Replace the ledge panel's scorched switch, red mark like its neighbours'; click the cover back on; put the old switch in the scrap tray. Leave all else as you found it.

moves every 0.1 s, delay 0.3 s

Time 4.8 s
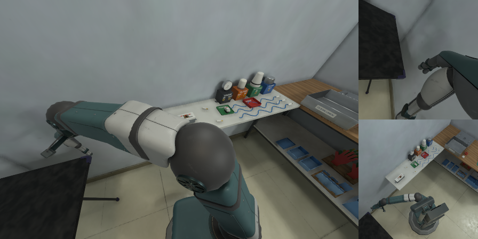C545 R394602315500600499408500539096t515488623i521606624m504606625e503539274

hold
B500500498
B500500492
B500500484
B500500475
R501500501 B500500468
B500500461
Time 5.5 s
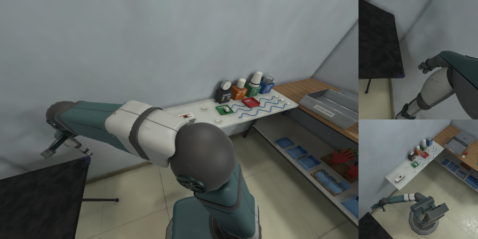C545 R394602315500600500408500539096t515488623i521606624m504606625e503539274

B500500454
B500500447
B500500440
R500500501 B500500435
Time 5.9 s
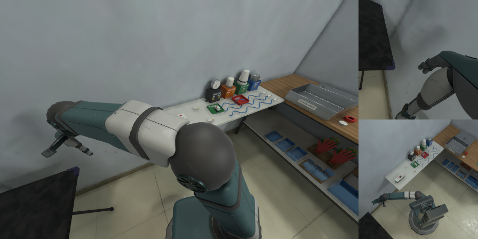C545 R394602316500600500408500539096t515488623i521606624m504606625e503539274

B500500430
R501500501 B500500426
B500500422
B500500420
